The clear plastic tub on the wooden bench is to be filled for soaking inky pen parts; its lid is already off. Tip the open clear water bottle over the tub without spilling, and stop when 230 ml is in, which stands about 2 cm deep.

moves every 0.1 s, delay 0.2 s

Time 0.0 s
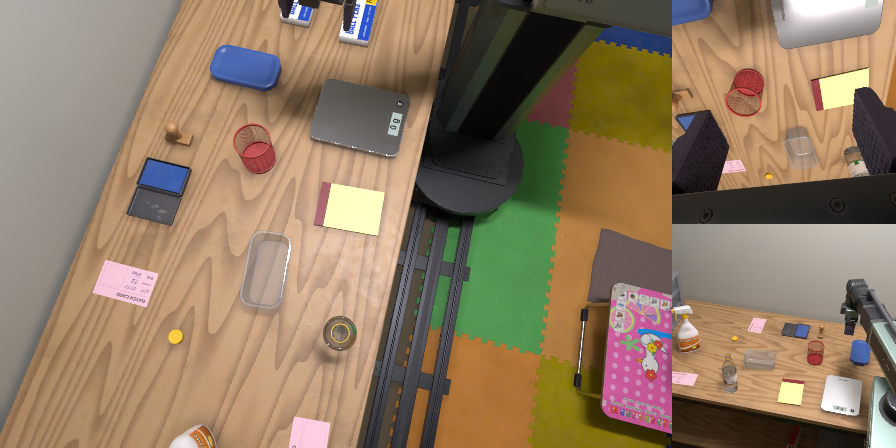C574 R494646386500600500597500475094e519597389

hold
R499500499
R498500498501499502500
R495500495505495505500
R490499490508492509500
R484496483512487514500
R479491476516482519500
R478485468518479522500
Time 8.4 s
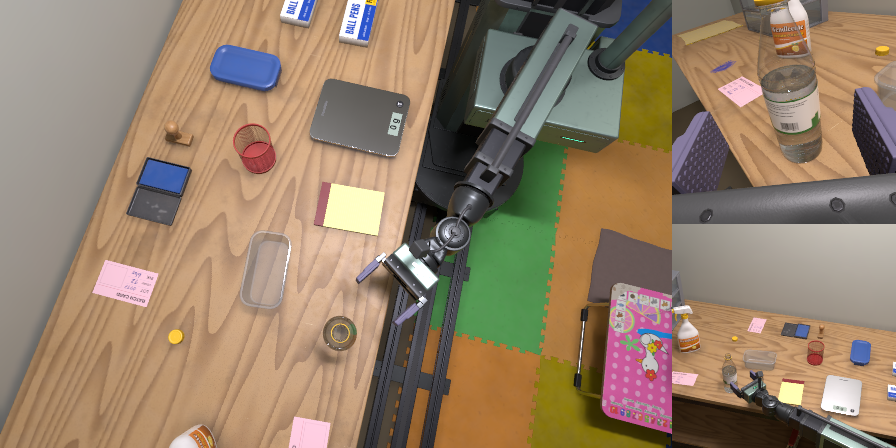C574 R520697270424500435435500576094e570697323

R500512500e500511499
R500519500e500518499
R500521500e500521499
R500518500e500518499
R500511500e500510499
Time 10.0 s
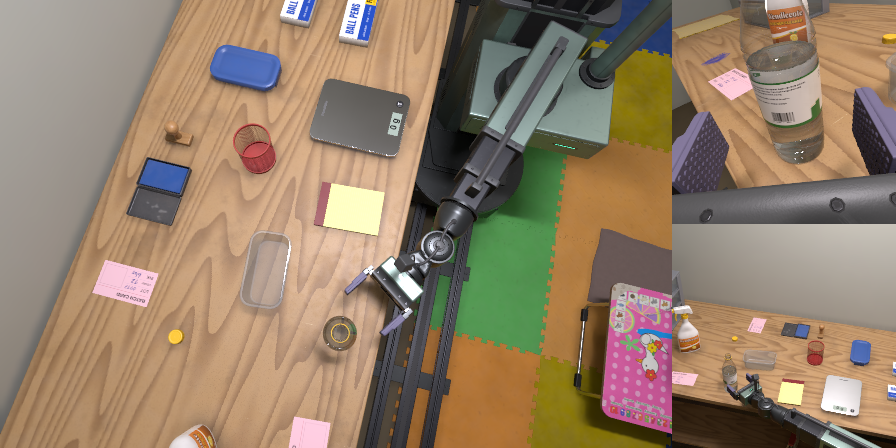C574 R514707264424500435435500576094e565707318

R476500480
R481500484
R486499489
R492499493
R496500496
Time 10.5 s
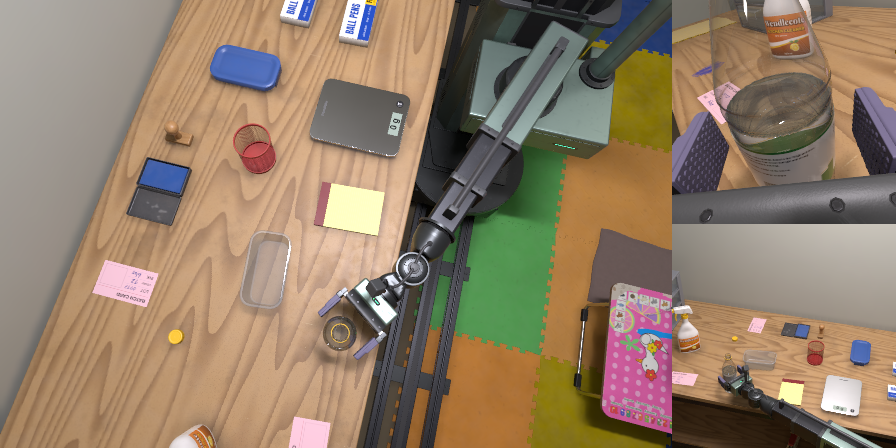C574 R501707254424500435435500576094e553707307

hold
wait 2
R500500500500500500460
R500500500500500500460
R500500500500500500460
hold
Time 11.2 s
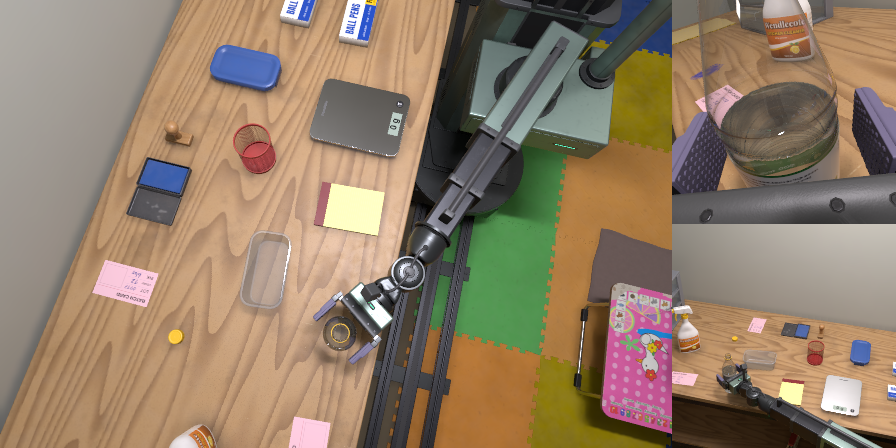C574 R500707253424500435435500576094e551707305

R500500500500500500460
R500500500500500500460
R500500500500500500490
R500500500500500500490
R500500500500500500490
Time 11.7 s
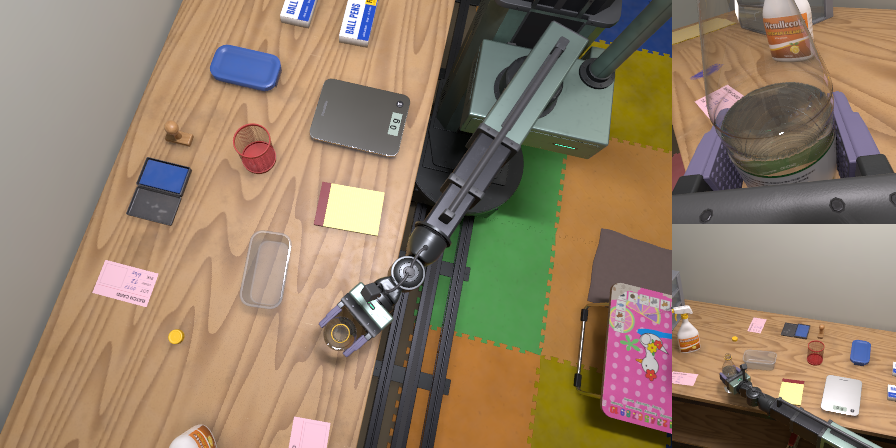C574 R499707253424500435435500576060e551707305

hold
hold
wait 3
R500497500e500497500
R500491500e500491500
R500485500e500484500
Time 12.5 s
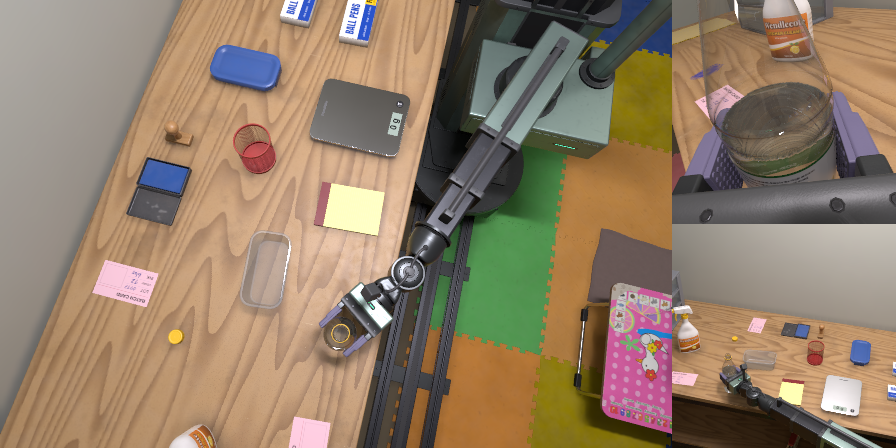C574 R499707253424500435435500576060e551707305

R500483500e500483500
R500487501e500488500
hold
R500500500
hold
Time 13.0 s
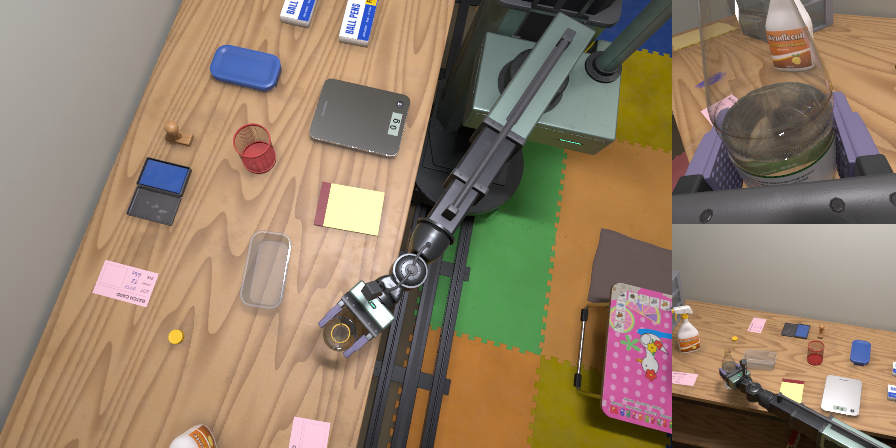C574 R499700253424500435435500576060e551700305

hold
R498500500500501500500
R495500500500503500500
R487499501499506499500
R480499501498509498500
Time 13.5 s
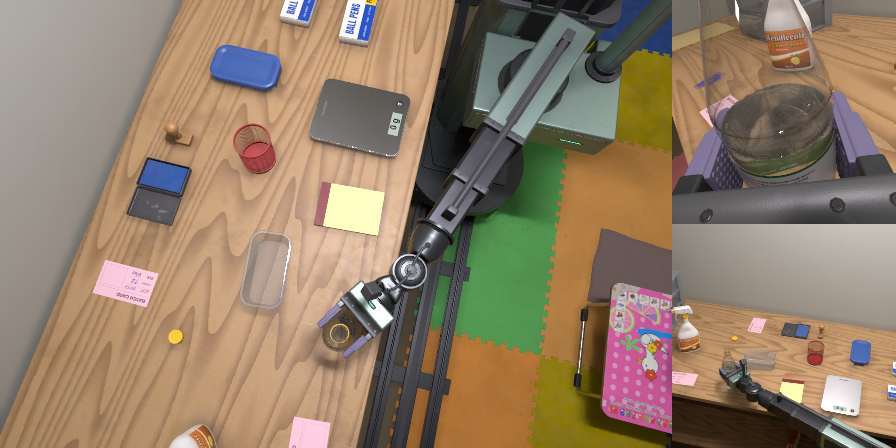C574 R499700253423500436436500577060e551700305

R473500501494512495500
R470500501488514493500
R471500501484514492500
R474500501482513492500
R477499501481512492500
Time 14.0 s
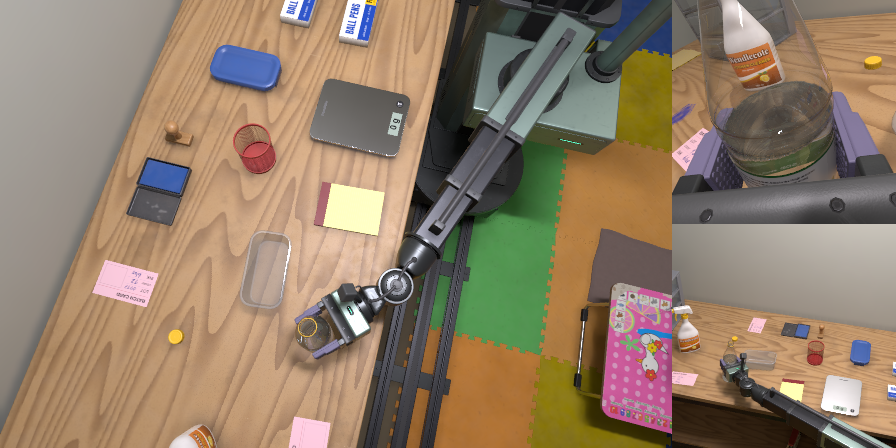C574 R485700253412500453453515587060e544700298

R478500500480511492500
R480500501479510493500
R481500501479509494500
R482499501479509494500
R482500501479509495500
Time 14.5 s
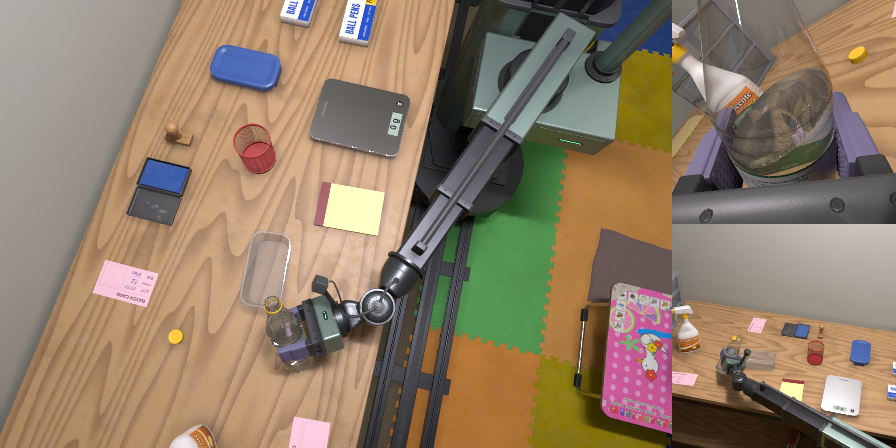C574 R473700254404500472476553581060e535700288

R484500501479508496500
R486500501480507497500
R489500501484506498500
R492500500488504499500
R495500500493502500500
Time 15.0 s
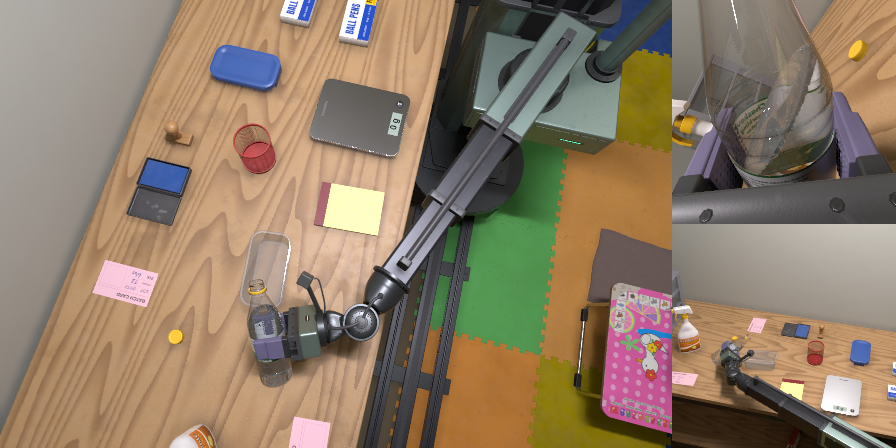C574 R464700254401500487493582556060e528700281

R498500501497501500500
R500500500
R500499500499500500500
hold
hold
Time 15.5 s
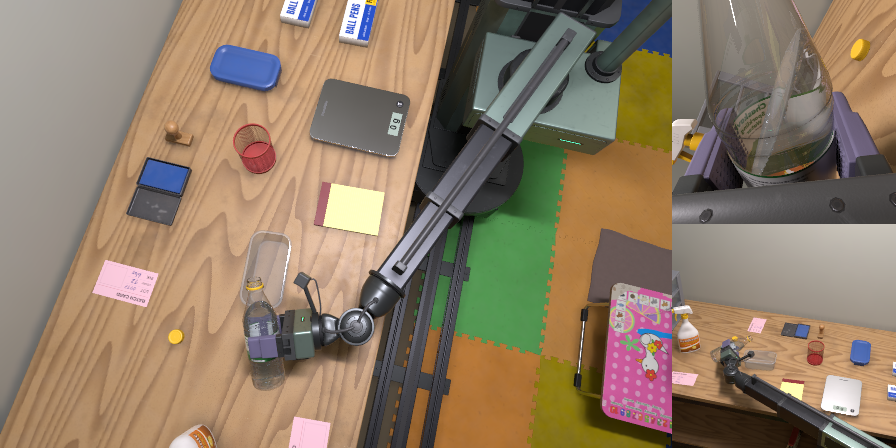C574 R462700254400500490495587549060e526700279

R500500500496500499500
R500500500492500499500
R500500500489500499500
R501499500486500499500
R501499500484500498500
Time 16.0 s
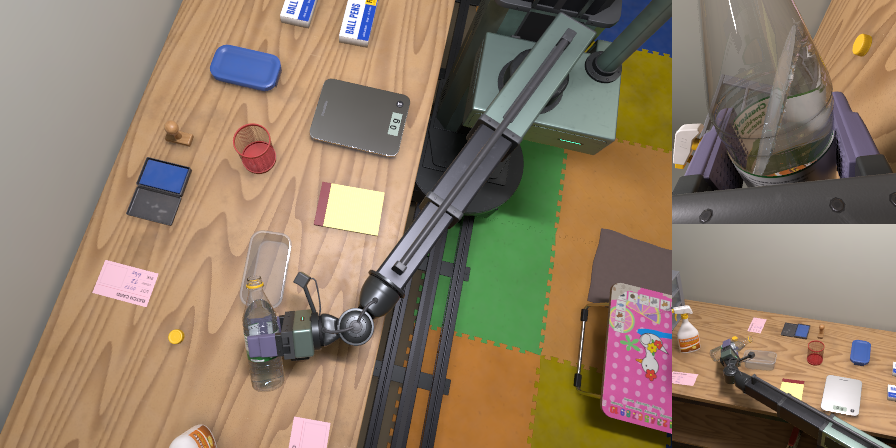C574 R462700254400500490496591541060e525700279

R500500500483500498500
R500500500486500499500
R500500500491500500500
R500500500494500500500
R500500500495500499500
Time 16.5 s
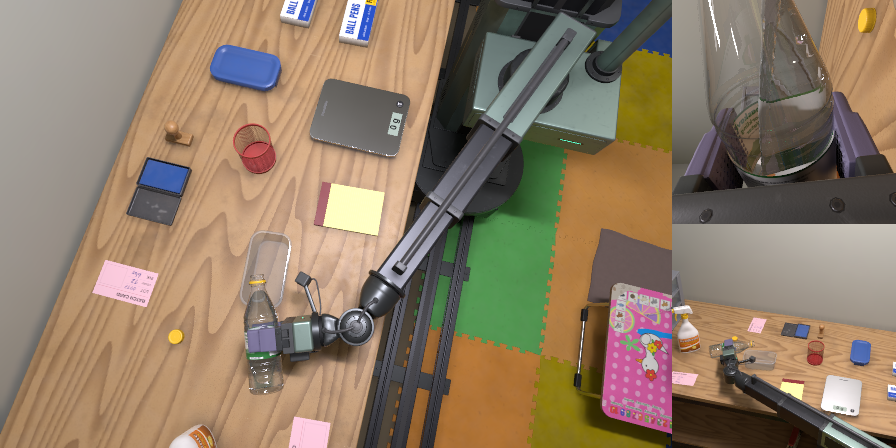C574 R462700254401500490498599515060e525700279

R500500501497500499500
R500499501498500500500
R500499500498500500500
R500500500498500500500
R501500500498500500500
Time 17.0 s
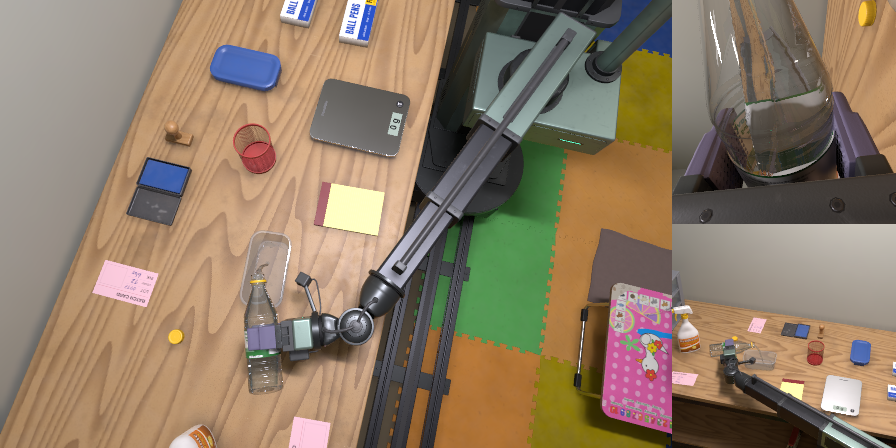C574 R462700254401500490499600508060e525700279

R501499500498500500500
hold
R500500500499500500500
hold
R500500500499500500500
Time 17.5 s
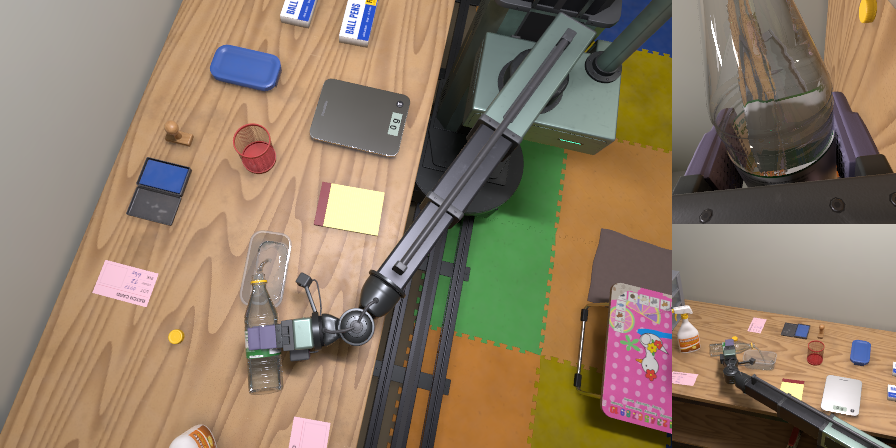C574 R462700254401500490499600505060e526700279

R500500500498500500500
hold
R500500501499500500500
R500500501499500500500
R500499500499500500500
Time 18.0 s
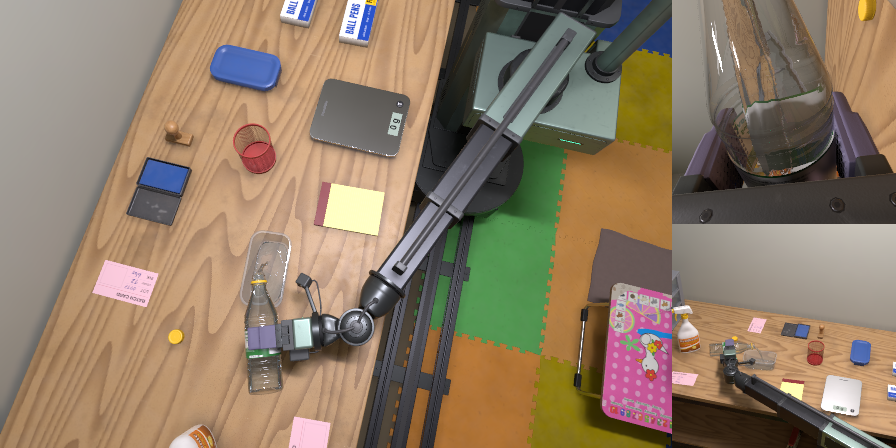C574 R462700254401500490500600503060e526700279

R500499500499500500500
R500500500498500500500
hold
hold
R500500500499500500500
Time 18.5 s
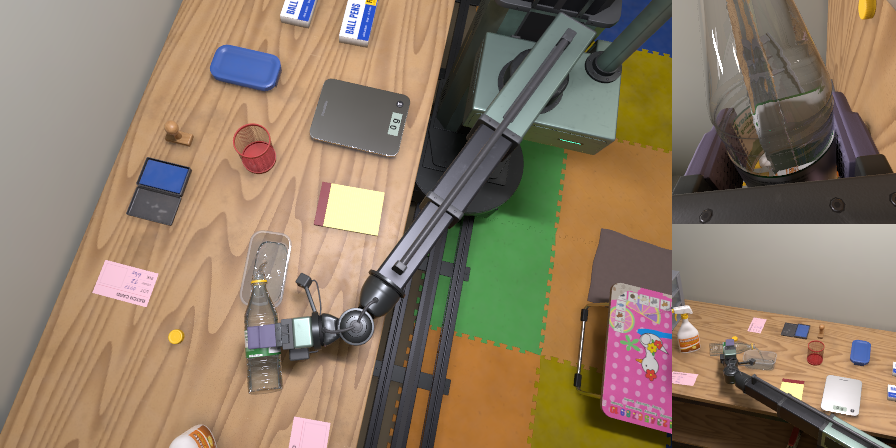C574 R462700254401500490500600500060e525700279

hold
R500500500499500500500
R500499500498500500500
hold
R500500500499500500500
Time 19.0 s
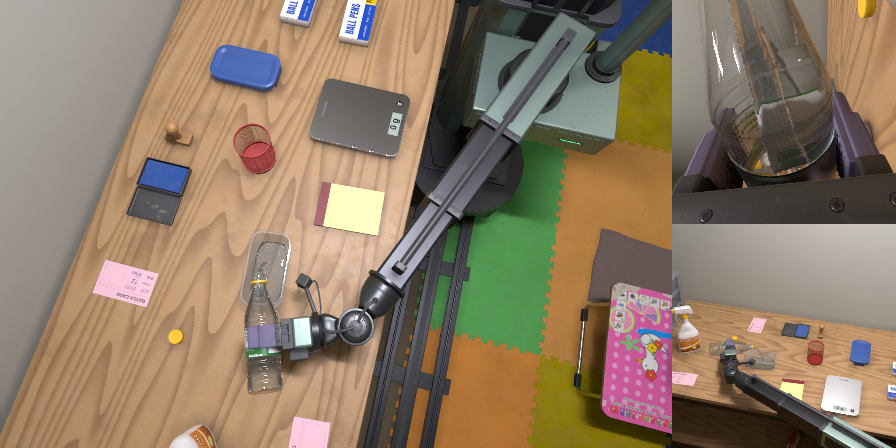C574 R462700254401500490500600499060e525700279

hold
R501500500499500500500
R501500500498500500500
hold
R500500501499500500500
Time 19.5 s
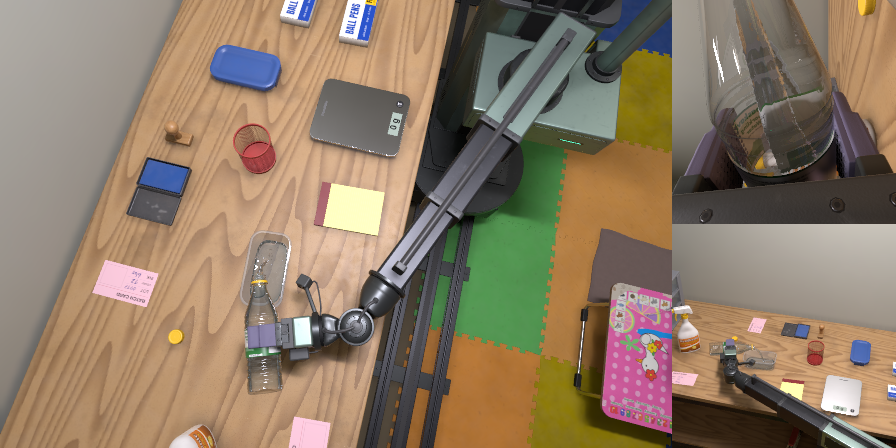C574 R462700254401500490500600496060e526700279

hold
R500500500499500500500
hold
R500500500499500500500
hold
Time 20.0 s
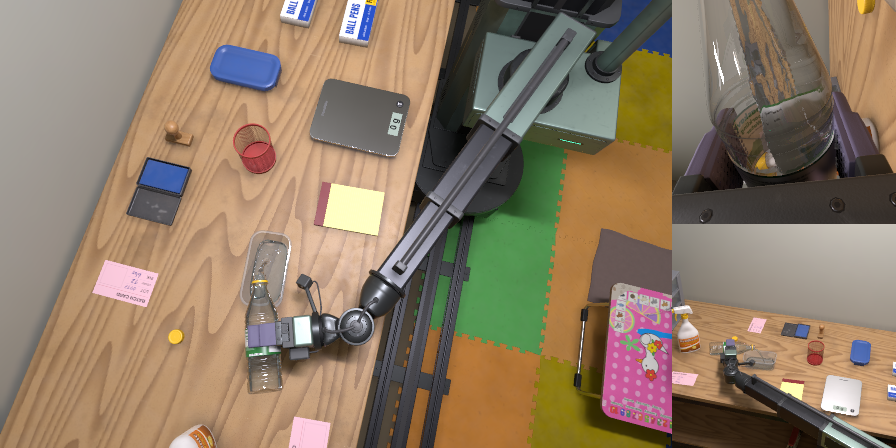C574 R462700254401500490500600494060e526700279

R500499500499500500500
R500499500498500500500
R500500500
hold
R500500500499500500500
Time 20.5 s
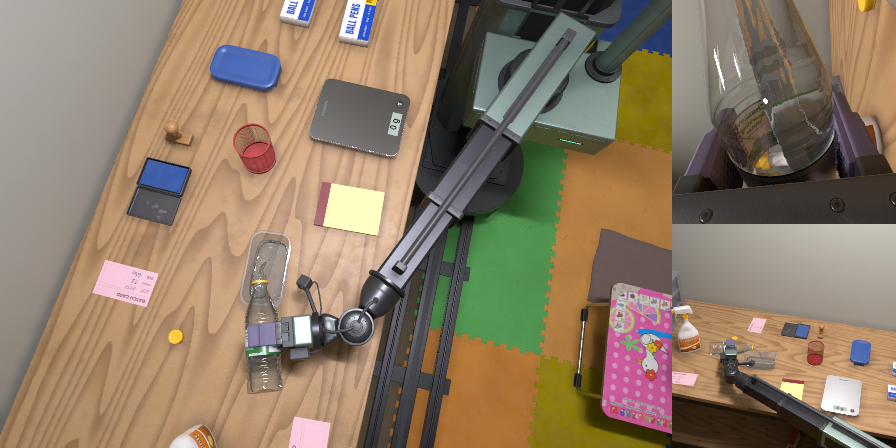C574 R462700254401500490501600492060e526700279

hold
R500500500499500500500
hold
R500500500499500500500
R500500500498500500500
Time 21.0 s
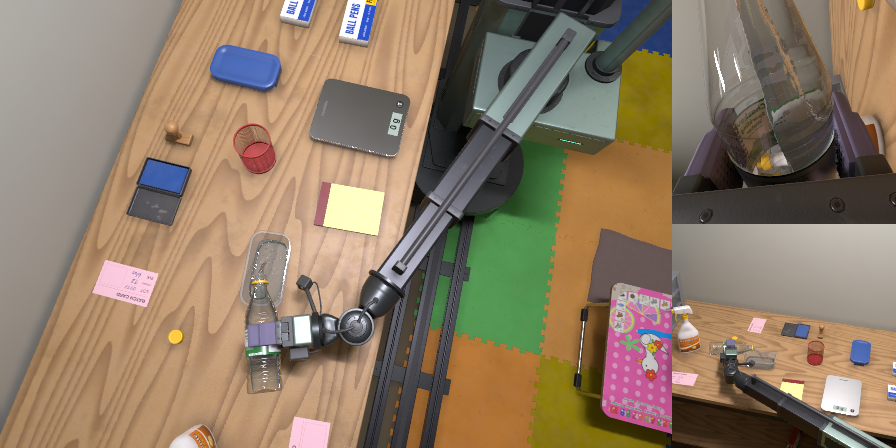C574 R462700254401500490501600490060e526700279

hold
R500500500499500500500
hold
R500500500504500500500
R500500500511500501500
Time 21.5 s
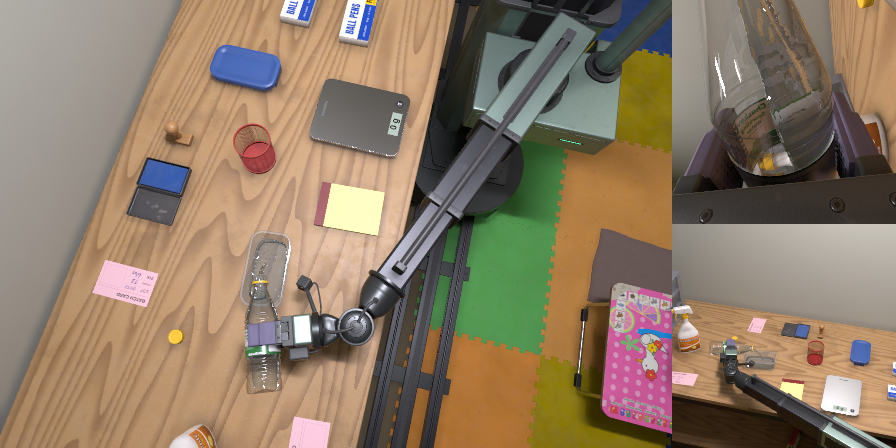C574 R462700254401500490501599488060e525700279

R500499500518500502500
R500499500524500502500
R500500500530500503500
R500500500535500503500
R500500500537500504500
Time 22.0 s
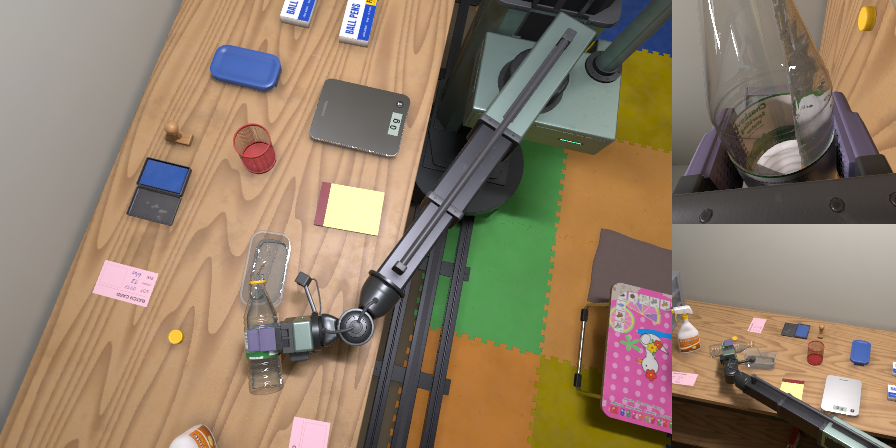C574 R462700254400500490498598520059e525700279

R500499500539500504500
R500500500539500504500
R500500500538500503500
R500500500536500503500
R500499500533500503500
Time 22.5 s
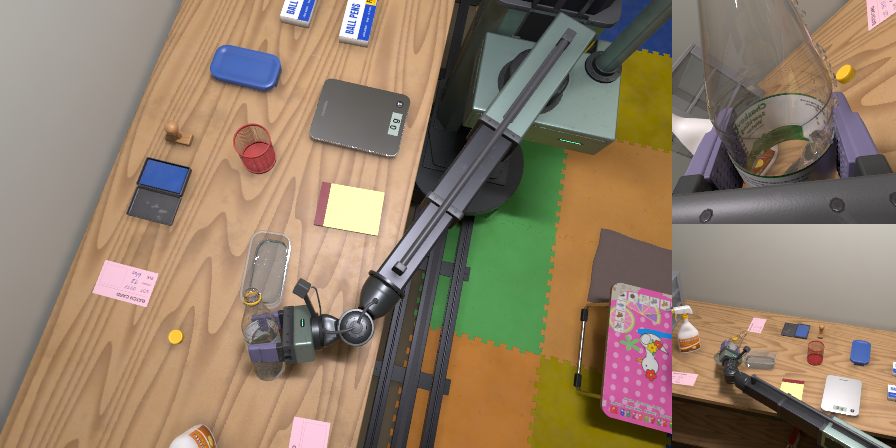C574 R462700254400500490492558581059e525700279

R500499500528500503500
R500500500523500502500
R501500500516500501500
R501500500510500501500
hold
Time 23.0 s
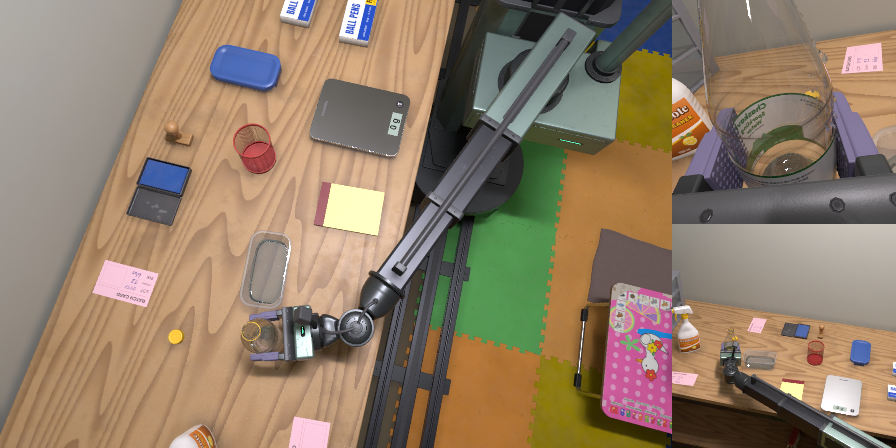C574 R462700254400500491491506599059e525700278

R499500500501500500500
hold
hold
hold
hold
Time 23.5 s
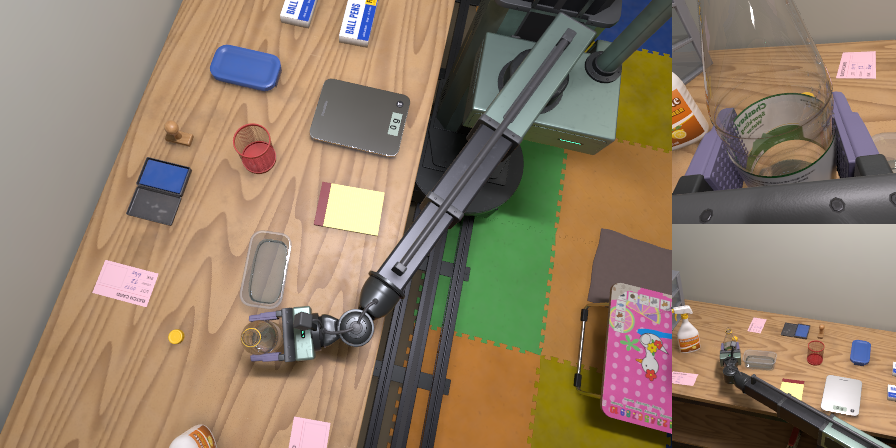C574 R462700254400500491491500600059e525700278

R503499500500498500500
R508499500500496500500
R518500500500492500500
R529500499500486500500
R540500498500481500500
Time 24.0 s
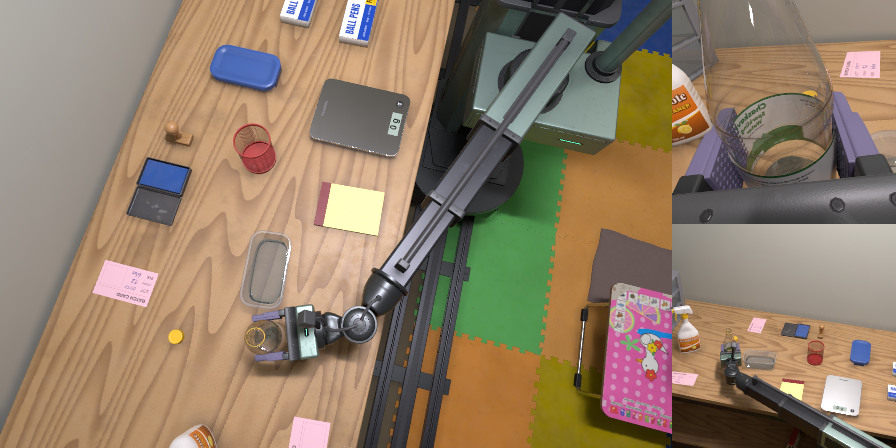C574 R464700254401500486486500599059e527700280

R547500498500478500500
R550500498500476500500
R547500498500477500500
R539500499500481500500
R529500499500486500500
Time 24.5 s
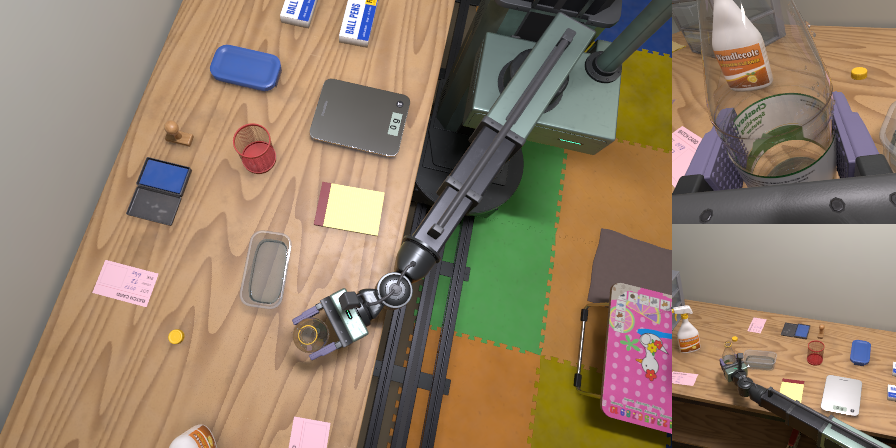C574 R488700253413500450450500587059e543700296

R517500499500492500500
R508500500500496500500
R503500500500498500500
hold
hold
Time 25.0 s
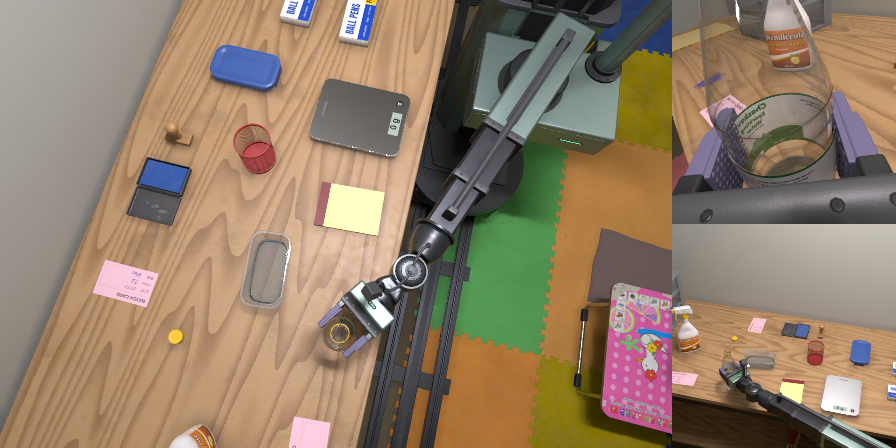C574 R499700253424500435435500576059e551700305

hold
R500502500
R500508500e500508500
R500515500e500515500
R500516500e500517500
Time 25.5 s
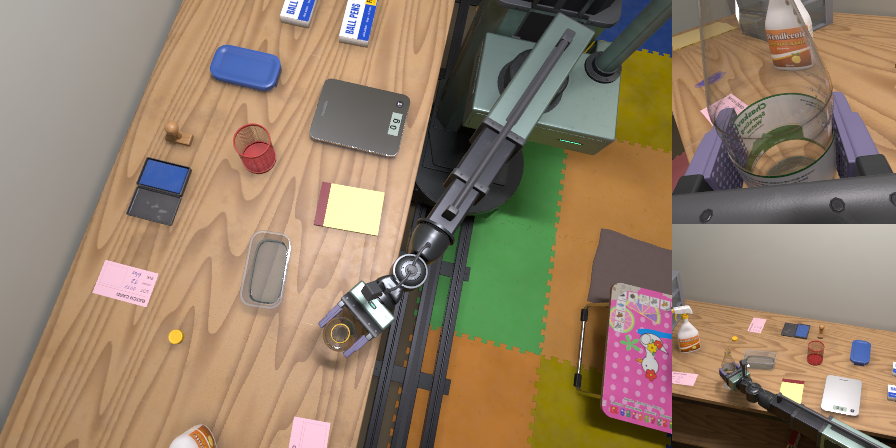C574 R499701253424500435435500576059e551701305

R500511500e500512500
hold
hold
hold
hold
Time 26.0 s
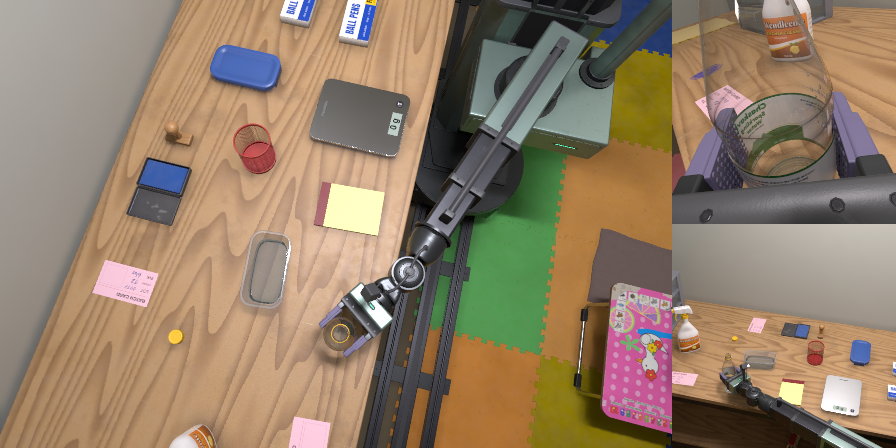C574 R499707253424500435435500576059e551707305

R500500500500500500535
hold
hold
hold
hold
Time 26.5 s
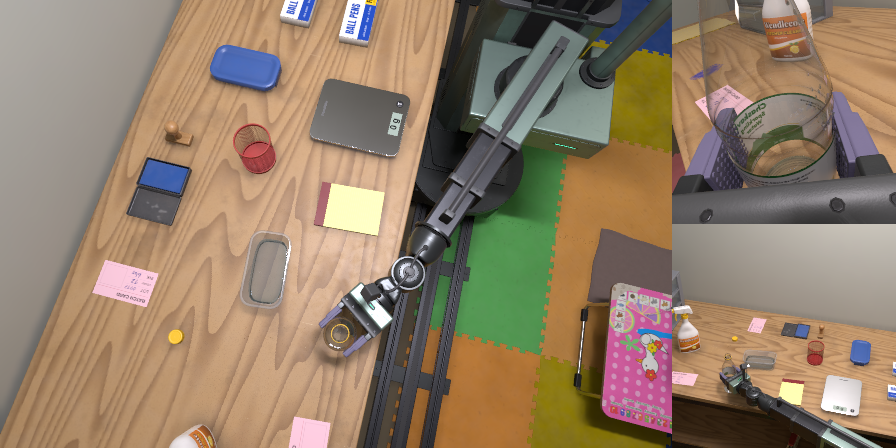C574 R499707253424500435435500576059e551707305

hold
hold
hold
hold
R502500501
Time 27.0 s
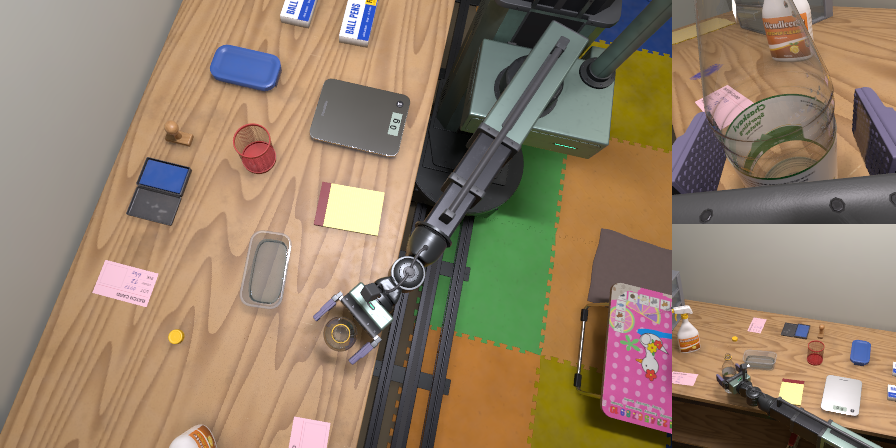C574 R499707253424500435435500576094e551707305

R504500503
R509500509
R516500514
R523500519
R527500523
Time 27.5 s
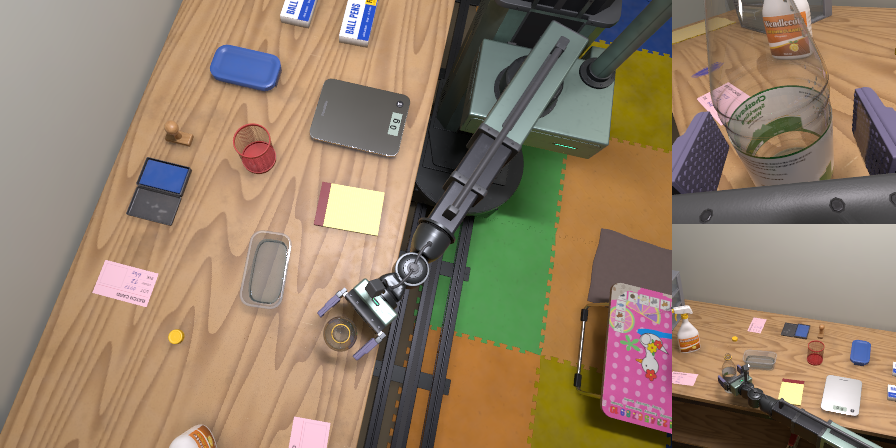C574 R503707255424500435435500576094e553707307

R529500525
R529501524
R527501523
R524500520
R517500514
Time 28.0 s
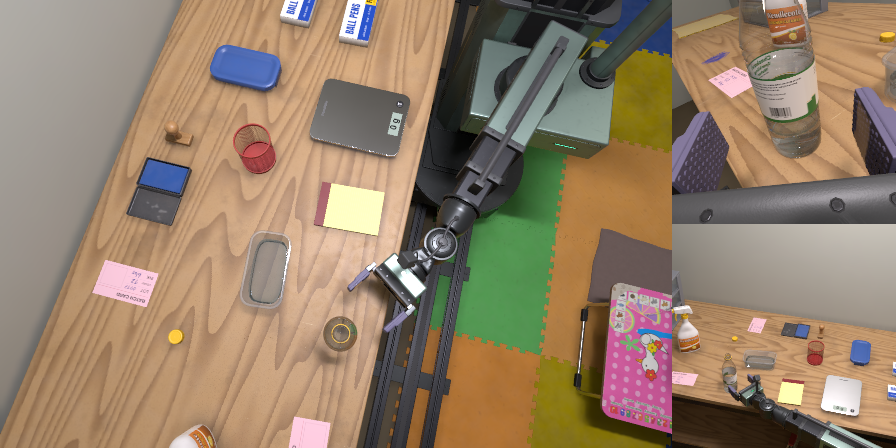C574 R518707268424500435435500576094e567707320

R509500508
R503500503
hold
hold
hold
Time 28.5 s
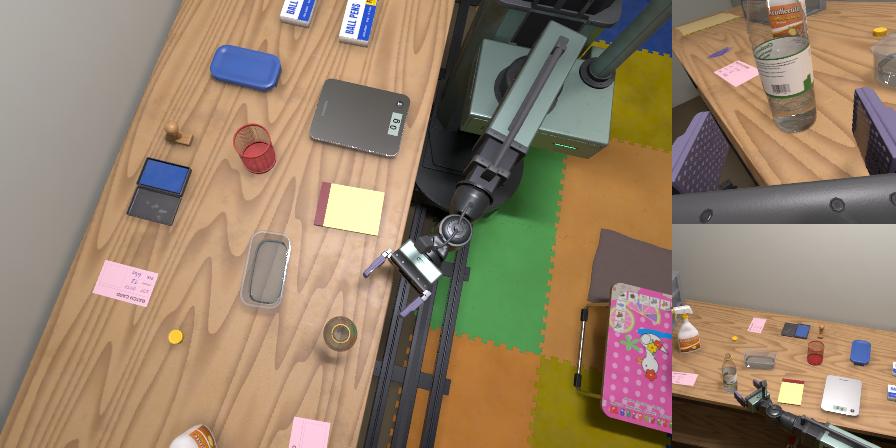C574 R524707274424500435435500576094e574707327

hold
hold
hold
hold
hold
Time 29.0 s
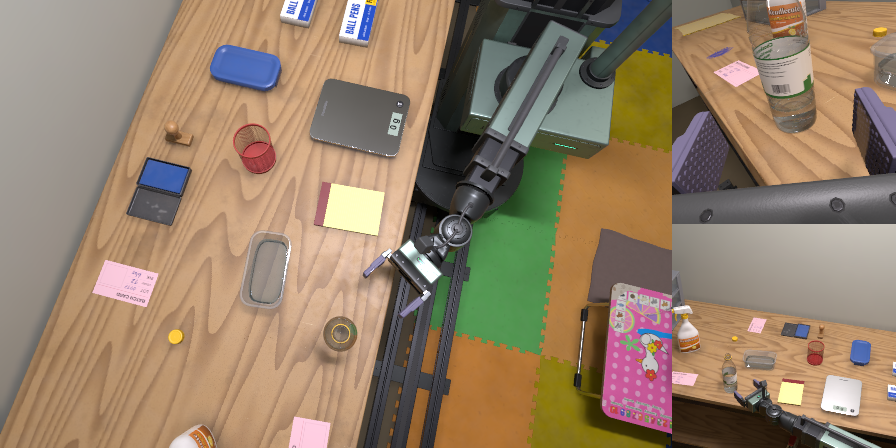C574 R524707274424500435435500576094e574707327

hold
hold
hold
hold
hold
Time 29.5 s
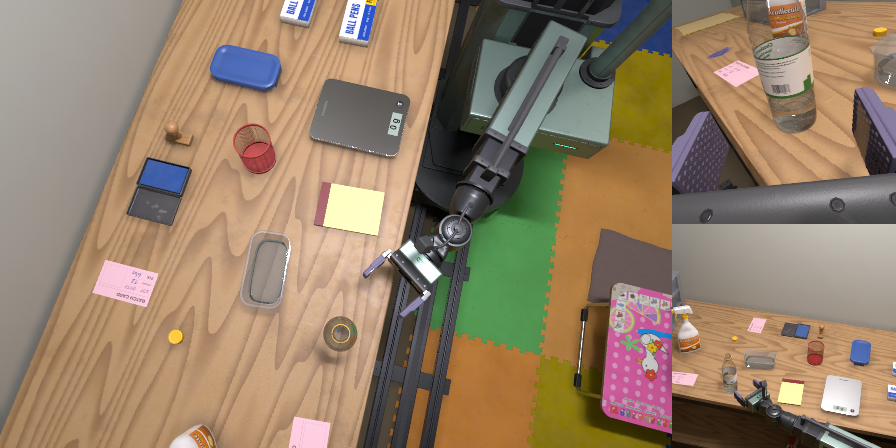C574 R524707274424500435435500576094e574707327

hold
hold
hold
hold
hold
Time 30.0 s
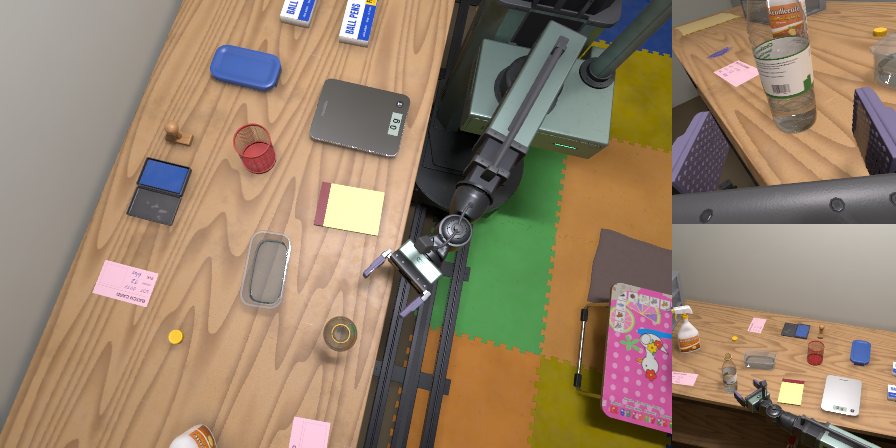C574 R524707274424500435435500576094e574707327

done
